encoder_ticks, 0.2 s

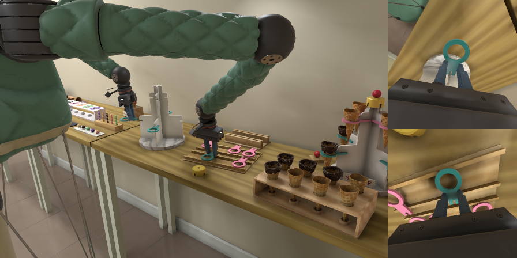R joints 87 41 -123 109 -114 55 -114, 695 -179 31, 14 3 -99, -21 98 0, 24. L joints 97 59 -126 127 -111 56 -157, 580 261 130, 9 -11 -99, 77 64 0, 24. Torso joints 858. Base. Camera -132 -1004 555, 62 71 -33, 74 -67 -4
3036,2516,652,3284,747,2668,748,24,3149,2719,609,3497,790,2686,258,24,858,0,0,2048

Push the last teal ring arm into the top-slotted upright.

3040,2518,653,3288,750,2671,747,0,3149,2719,609,3497,789,2687,258,0,858,0,0,2048
